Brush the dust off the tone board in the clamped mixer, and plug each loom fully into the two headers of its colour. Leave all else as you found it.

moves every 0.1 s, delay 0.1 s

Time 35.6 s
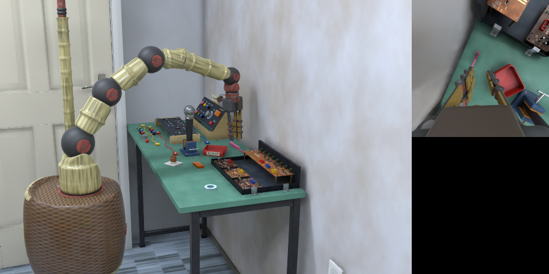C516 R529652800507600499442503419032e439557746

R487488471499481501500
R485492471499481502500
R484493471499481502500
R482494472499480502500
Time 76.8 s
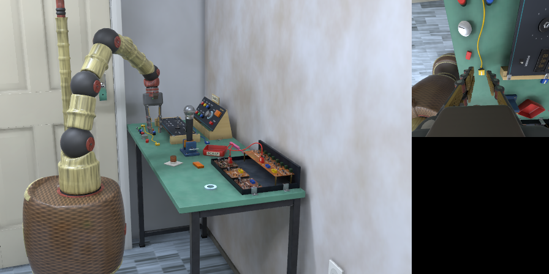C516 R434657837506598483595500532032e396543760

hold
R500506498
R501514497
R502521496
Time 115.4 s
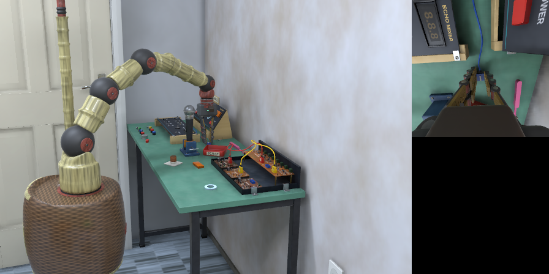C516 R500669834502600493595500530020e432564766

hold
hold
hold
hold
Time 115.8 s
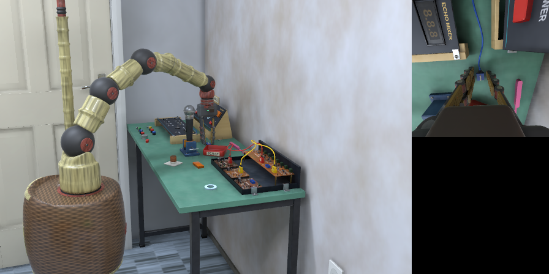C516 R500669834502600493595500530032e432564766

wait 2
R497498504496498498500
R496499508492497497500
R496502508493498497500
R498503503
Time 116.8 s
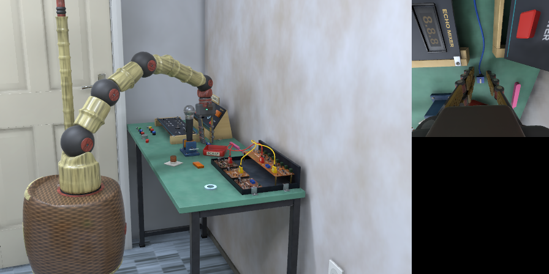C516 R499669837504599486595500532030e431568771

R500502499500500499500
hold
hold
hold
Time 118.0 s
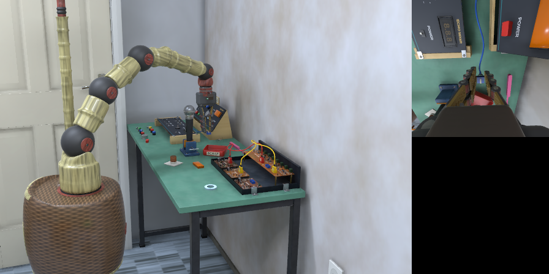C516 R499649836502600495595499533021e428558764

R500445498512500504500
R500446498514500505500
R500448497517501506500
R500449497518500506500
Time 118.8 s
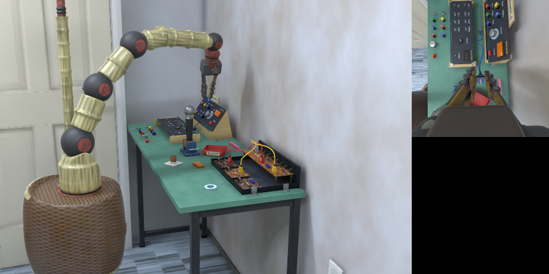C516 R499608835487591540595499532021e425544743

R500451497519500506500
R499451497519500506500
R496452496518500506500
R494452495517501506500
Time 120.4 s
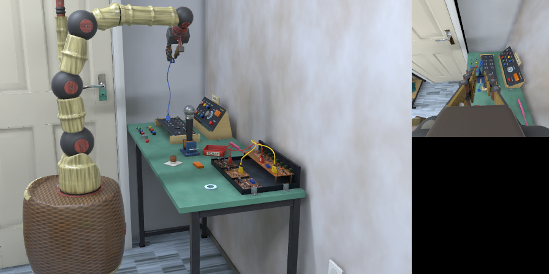C516 R455563809477563574595499531021e380524707

R479497451
R487498446
R492499443500500501500
R495500442
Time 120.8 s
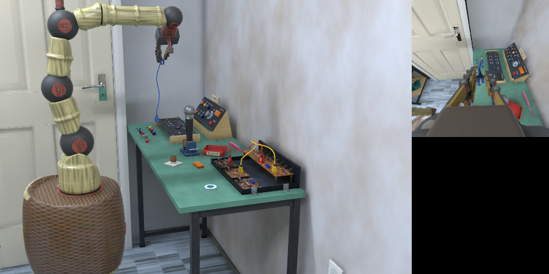C516 R448562785477562575595500530021e367524701

R501503442
R507505443
R513507444
R515509444
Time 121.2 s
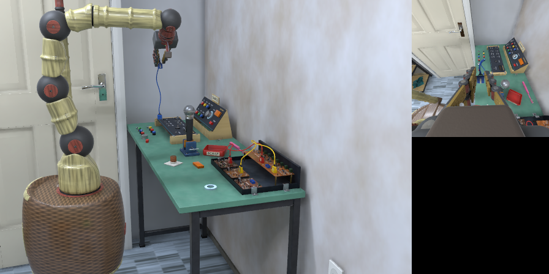C516 R450564766477562575595499530021e364525703

R516509443
R515508443
R515508443499499500500
R515510444
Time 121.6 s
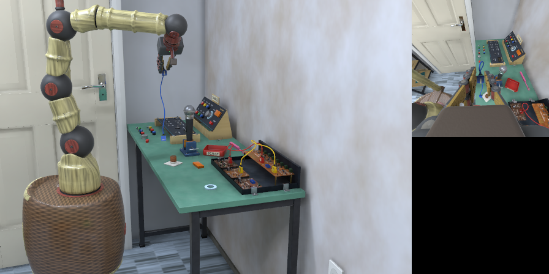C516 R457568743476562575595499531021e371524704

R515513446
R514518449
R512528455
R511536462500500500500
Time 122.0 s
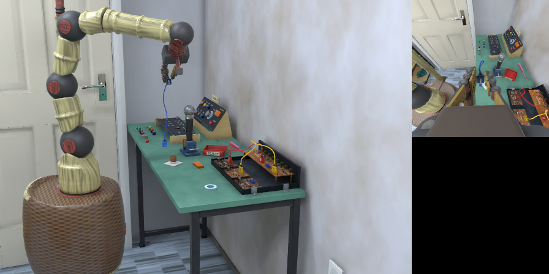C516 R463576723476562575595499531021e381525702

R511541465
R511541464
R512535459
R513529454
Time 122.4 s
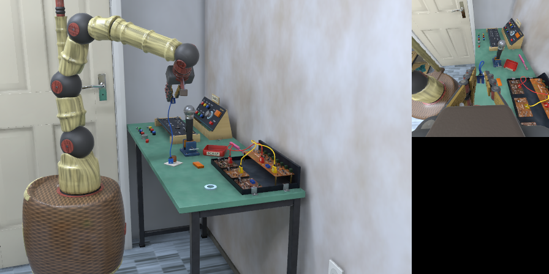C516 R468592709476561576595499531021e391527696

R515526451
R514526452
R513529455
R512532459
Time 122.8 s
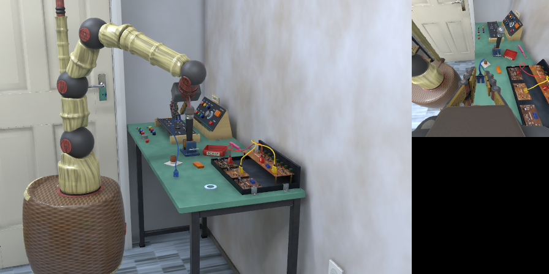C516 R474603689476561575595499531021e404532687

R511536463
R511537465
R511538465
R510538465
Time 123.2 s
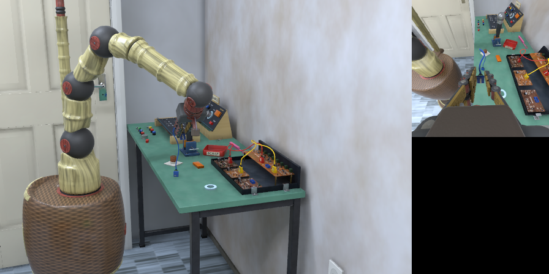C516 R479618675476561576595499531021e415538676

R509539468500500501500
R508539472
R507540478501500500500
R505540484502500500500
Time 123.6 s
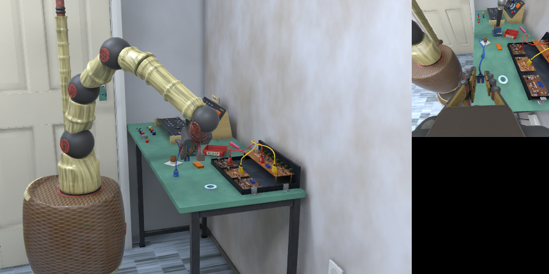C516 R483636662475559577595499531021e425547666

R503541488502500501500
R502541489502500501500
R502540490503500501500
R502539490503500501500
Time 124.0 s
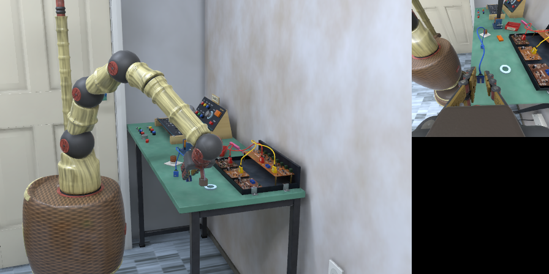C516 R484654657474555579595500531021e433558658

R502536492502500501500
R501531494501500500500
R500522496
R500513497498500499500
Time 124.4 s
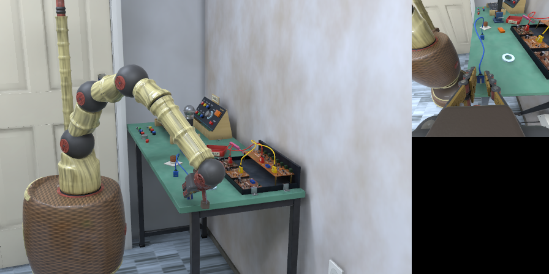C516 R485665655473553581595500531021e438567652

R500506496495500498500
R501505495492501497500
R501505496493501498500
Re504496499
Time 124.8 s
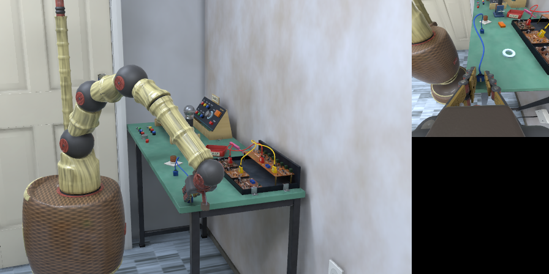C516 R486666653476559577595499531021e437565653

hold
hold
hold
R499503501493500498500
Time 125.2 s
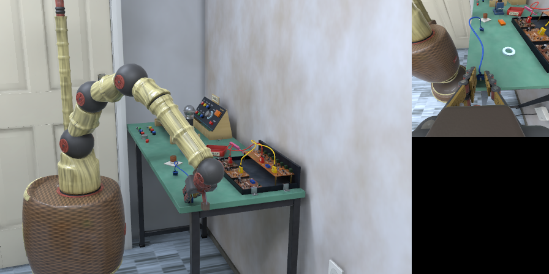C516 R486666652475559577595500531021e437565653

R500502501487500496500
R499502502483500495500
R499501503481500494500
R500501502481500494500
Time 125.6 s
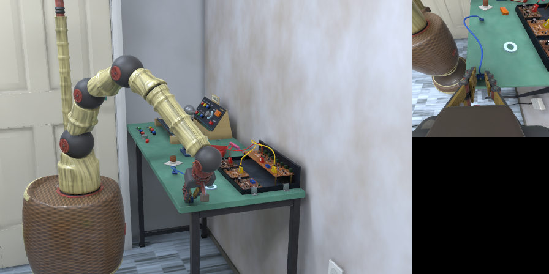C516 R486666653479574564595500531021e432556661

R500501502481500494500
R500500502484500495500
R500500502488500496500
R500500501493500497500
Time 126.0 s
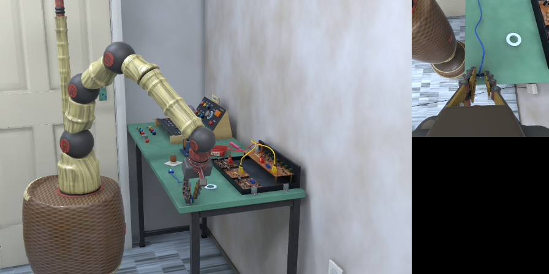C516 R485666654485588545595500531021e425548670

hold
hold
R500495500499504500500
R501490500499507500500
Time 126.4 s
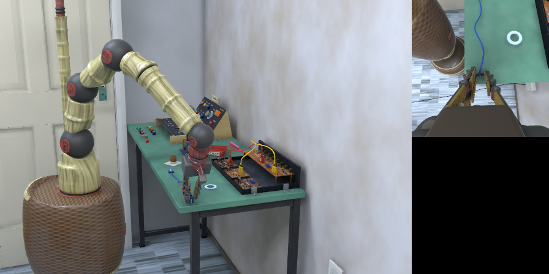C516 R486666653487589544596500528020e423547671

R503483498500511500500
R508480496500514499500
R514482492500517499500
R520485490501519500500
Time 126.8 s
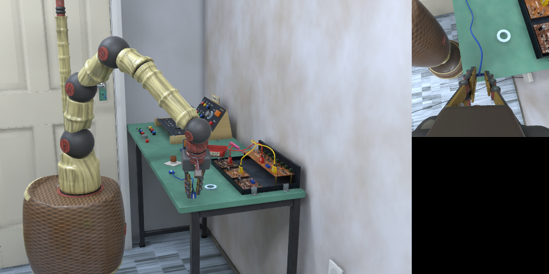C516 R489660652495589545599500511020e420544672

R524487490501519500500
R526489491500519500500
R527490496500519499500
R526490501500520499500
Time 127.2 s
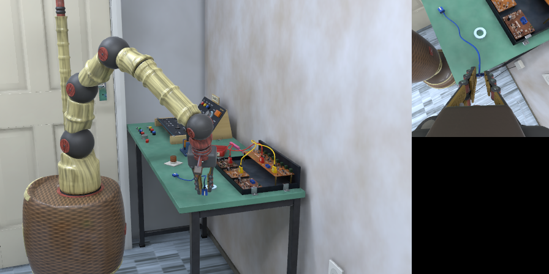C516 R502656648509589545598500480020e421545670

R527492508500520499500
R527493512500519499500
R527495516500519499500
R526495517500519499500
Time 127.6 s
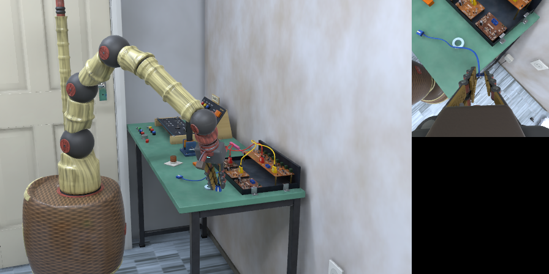C516 R513654653521589541589500454020e421543673

R525495519500519499500
R523495520500519499500
R521495524501519499500
R519496527501519499500
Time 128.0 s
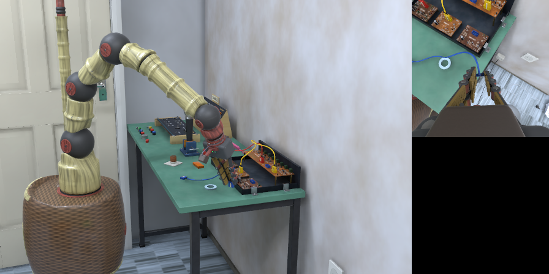C516 R522653660531588535575500434020e420541679

R517496528500519499500
R516496529500519500500
R516496530500519500500
R516497530501519499500
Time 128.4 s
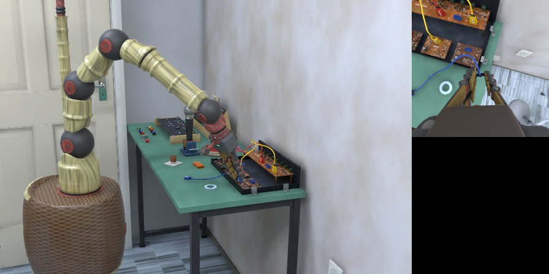C516 R529652672539589525554500416020e418539687

R516498530501519499500
R516498530501518499500
R516499530500515500500
R514501529500511500500
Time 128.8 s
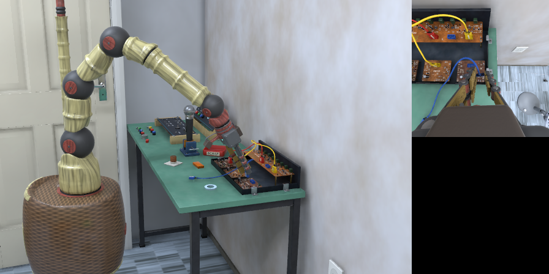C516 R537652686545588514530500405020e418537694

R512503524500507500500
R509503517
R505501509501501499500
hold
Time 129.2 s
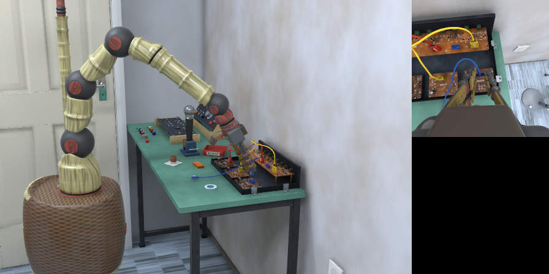C516 R541654692545588512525500403020e421538697

hold
hold
hold
R499505501
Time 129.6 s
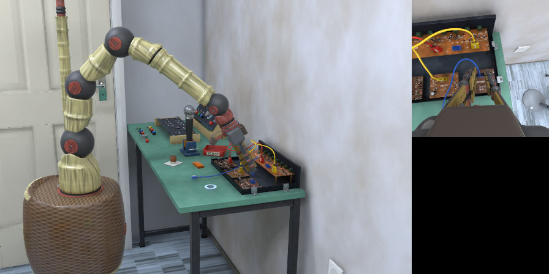C516 R541654692546588512525500403020e421538697

R498511502
R498512501
R498509500
R498505500
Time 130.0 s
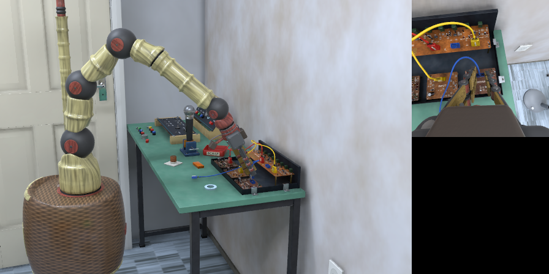C516 R540658692546588512525500403020e423540697

R499503500
R501502500
R501503501
R500503501
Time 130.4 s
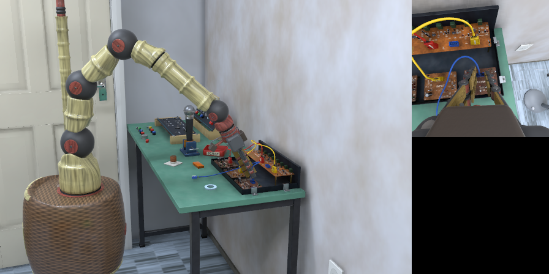C516 R541660692546588512525500403020e424540696

R499503500
R498507500
R497511500
R496515500
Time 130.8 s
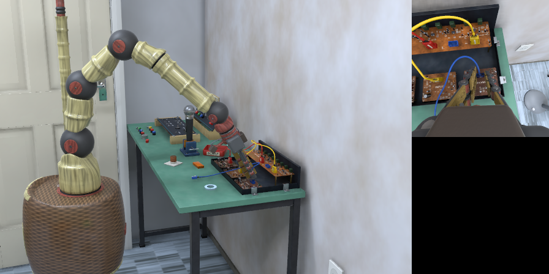C516 R541662692547587512525500403021e424541696

R496517500
R496517500
hold
R496515500
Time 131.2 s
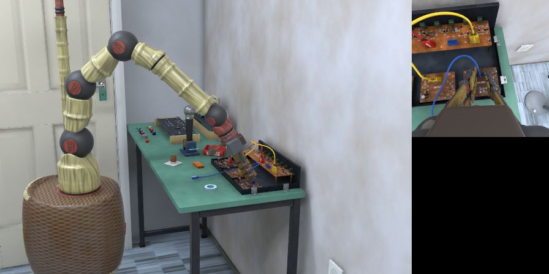C516 R541663692548587512525500403019e425542696

hold
hold
R498506500
R499499500499500502513
R499497500
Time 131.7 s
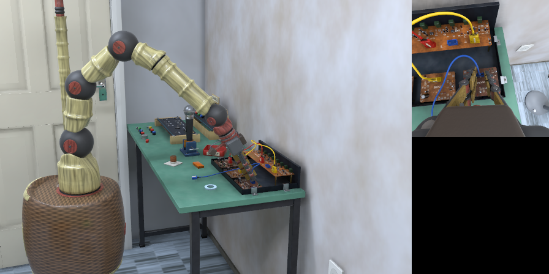C516 R541663692547588512525500403019e425541696

hold
hold
hold
hold
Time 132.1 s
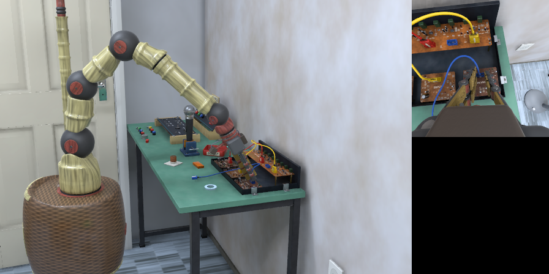C516 R541663692546588512525500403024e425541696

hold
hold
hold
hold
R495492500500500503500
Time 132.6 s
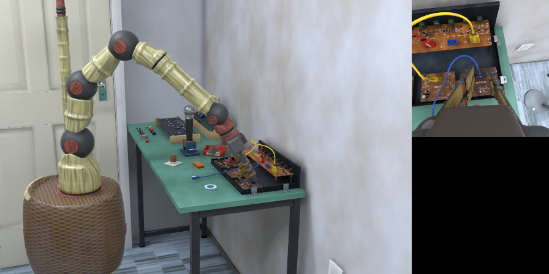C516 R541662692546588512525500403033e425541696

R489484500500501505500
R480477501499503508500
R471476503498504511500
R462477505498504514500
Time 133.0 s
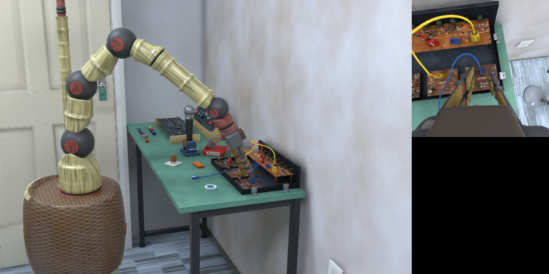C516 R533655693537592509522501402033e419537698

R456479507498505515500
R452480508498505515500
R451482510498505515500
R453486514498505516500
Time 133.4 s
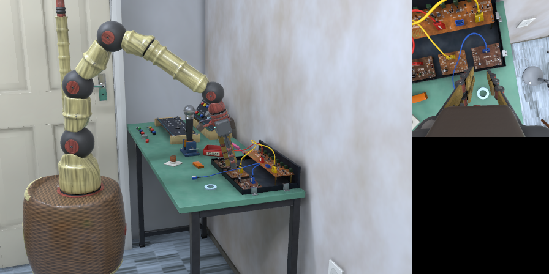C516 R517648695521598505516501401033e410532701

R457493519498505516500
R465501525498505516500
R471509530499505516500
R478518530499505515500
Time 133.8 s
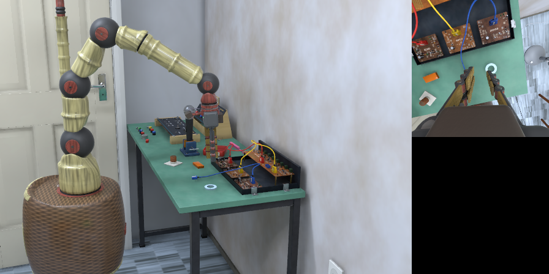C516 R501646704500600501508501400033e409531704

R484523527499504512500
R489522518499503509500
R493516510500502506500
R496508504
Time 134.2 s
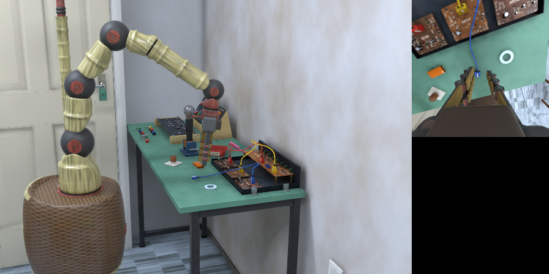C516 R495655713485599499503499400033e417534707

R498502501
R499499499
hold
R499500499
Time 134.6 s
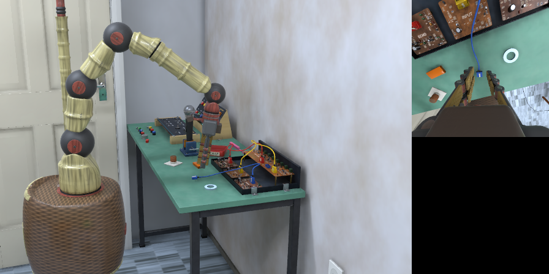C516 R495657714483599499503500400033e418535707

R497506500500499500500
R494513501
R492519502500498500500
R492521502500498500500
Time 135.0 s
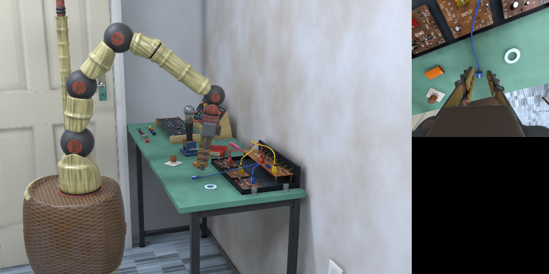C516 R494661714483599499504500400033e419536708

R493519501500498500500
R494515500
R496511499
R498507499
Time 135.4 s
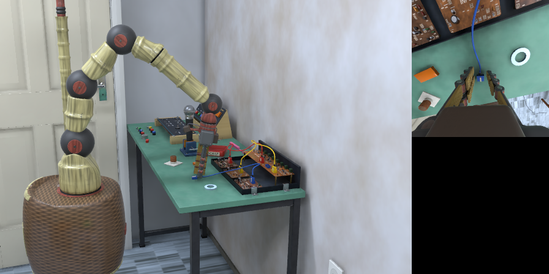C516 R491669715483598498506499400033e421537708

R499503499
R499503499500500500468
hold
hold
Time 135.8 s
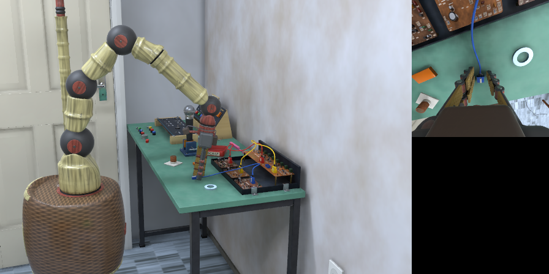C516 R491670715483599499506500400032e421537708

hold
hold
hold
hold
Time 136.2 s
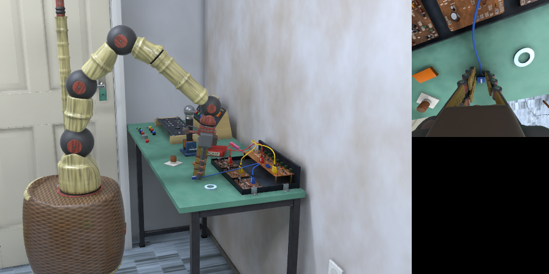C516 R491670716483599500507501400022e421537708

hold
hold
hold
hold
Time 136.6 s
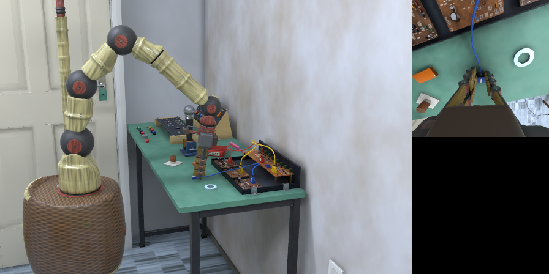C516 R491670715483599500506501400021e421537708

hold
R498495497501498496500
R498488497503494491500
R500480498506492487500
R501476498507491485500
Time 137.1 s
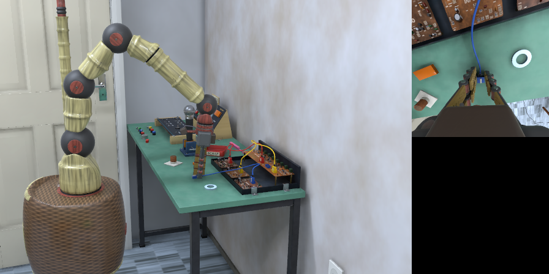C516 R491666715494600503513504401021e413534706

R503476498507490484500
R503477497507490485500
R504478497508490485500e471491494
R505479497508491485500e474493495
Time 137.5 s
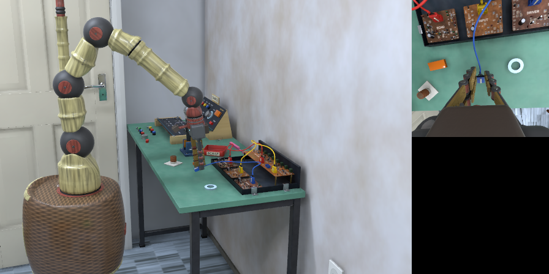C516 R493656714517597516531511405021e398530704

R509483496507491484500e480497496
R512488496507490485500e489500496
R515491495507490485500
R516492494507490484500
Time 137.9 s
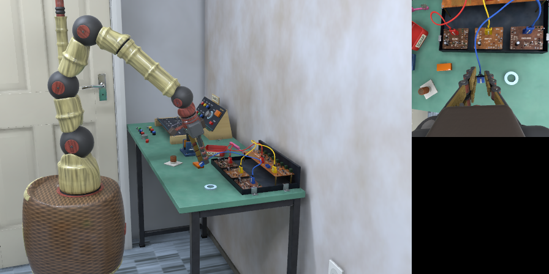C516 R499652713534589530546512412021e392529702

R515496494507490484500
R513500495508490484500
R509507496508490484500
R506514496507490484500
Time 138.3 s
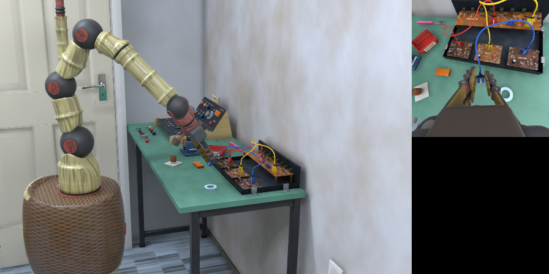C516 R503653711546578543558510419021e393533699

R503519497507491484500
R503520497507491484500
R503520498507491485500
R502519498506491486500
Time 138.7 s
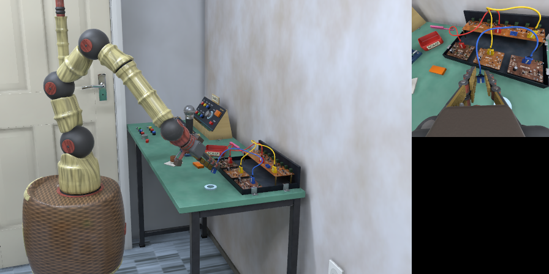C516 R506661710555561557570504429021e401543694

R501517498504494490500
R499514498502497495500
R497509498498499500500
R496504497495500504500
